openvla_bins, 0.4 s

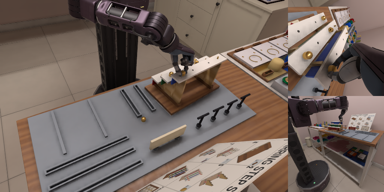R 137 -85 681, 20 88 43, 81 -40 44, 5, tips 13 27 104, 13 52 106, 5 37 54, -8 35 48, -18 35 44. Base. Camera 1399, 8 -69 -72

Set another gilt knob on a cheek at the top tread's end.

128 128 128 128 128 128 15 127 121 129 127 136 130 128 128 128 128 128 128 128 128 128 128 128 128
